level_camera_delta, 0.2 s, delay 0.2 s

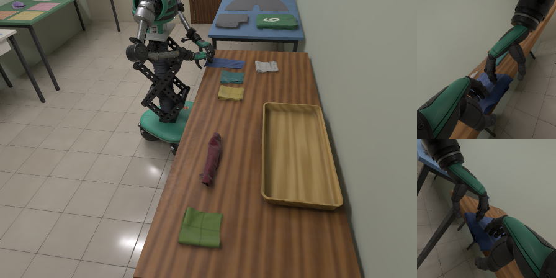R -52 894 1794, 37 90 22, 78 -43 46, 60, tips 15 9 125, 21 85 126, 4 85 126, -13 85 122, -28 87 109. L -37 891 1886, 31 90 -32, -63 44 64, 43, tips 15 -18 124, 21 -75 125, 4 -76 125, -12 -76 122, -28 -78 109. Base. Camera 1680, -2 66 75, 100 3 0

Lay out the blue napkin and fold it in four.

R504503501506500489496t500502500i500499500m500498500r500496500l500496500 L502504498494500495489t500493500i500505499m500504499r500505500l500505500 B500500500
